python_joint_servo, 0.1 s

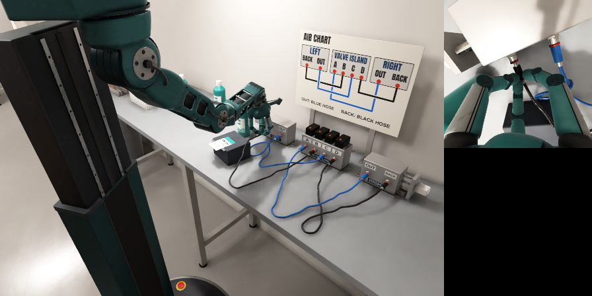R joints -74 40 52 18 -47 149, 223 588 919, 6 13 -99, 11 -99 -13, 4, tips 0 -6 149, 15 9 152, -6 3 148. Torso joints 772. Base. Camera 458 -495 1575, -30 78 -55, 95 32 -7
arm.servo_j([-1.296, 0.694, 0.899, 0.313, -0.815, 2.609])
arm.gripper.move(0.004)
arm.move_thumb(0.000, -0.006, 0.149)
arm.move_index(0.015, 0.009, 0.152)
arm.move_middle(-0.006, 0.003, 0.148)
torso.move(0.772)
base.move(0.000, 0.000, 0.000)

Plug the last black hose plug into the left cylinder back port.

arm.servo_j([-1.289, 0.750, 0.787, 0.340, -0.750, 2.567])
arm.gripper.move(0.030)
arm.move_thumb(0.000, 0.018, 0.131)
arm.move_index(-0.023, -0.013, 0.119)
arm.move_middle(0.023, -0.013, 0.120)
